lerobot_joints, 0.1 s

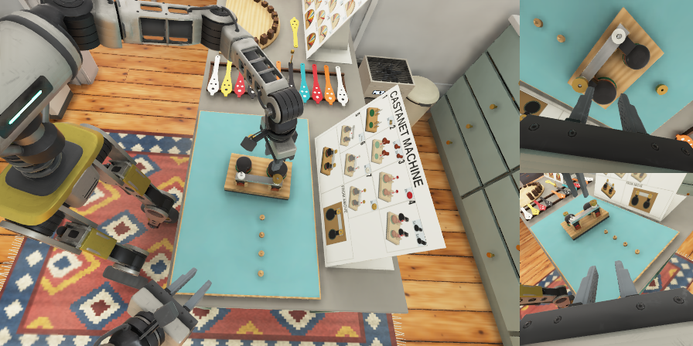R joints 65 68 -81 111 -65 34 -50, 446 -147 152, 28 77 -57, 94 -34 0, 29. L joints 76 38 -77 84 -102 93 -98, 510 200 124, 0 0 -100, -60 80 0, 41. Torso joints 444. Base. Camera 538 -186 745, -7 47 -88, 95 29 8
{"right_j1.pos": 65.4, "right_j2.pos": 67.5, "right_j3.pos": -81.5, "right_j4.pos": 111.1, "right_j5.pos": -64.6, "right_j6.pos": 34.4, "right_j7.pos": -49.6, "right_grip.pos": 26, "left_j1.pos": 75.9, "left_j2.pos": 37.7, "left_j3.pos": -77.2, "left_j4.pos": 84.1, "left_j5.pos": -101.6, "left_j6.pos": 92.7, "left_j7.pos": -98.1, "left_grip.pos": 37, "t1.pos": 444.4, "forward.pos": 0.0, "left.pos": 0.0, "turn_left.pos": 0.0}

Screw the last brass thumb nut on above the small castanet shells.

{"right_j1.pos": 65.4, "right_j2.pos": 67.5, "right_j3.pos": -81.5, "right_j4.pos": 111.1, "right_j5.pos": -64.6, "right_j6.pos": 34.4, "right_j7.pos": -49.5, "right_grip.pos": 26, "left_j1.pos": 73.1, "left_j2.pos": 43.4, "left_j3.pos": -75.9, "left_j4.pos": 89.7, "left_j5.pos": -102.4, "left_j6.pos": 92.1, "left_j7.pos": -75.9, "left_grip.pos": 37, "t1.pos": 444.4, "forward.pos": 0.0, "left.pos": 0.0, "turn_left.pos": 0.0}
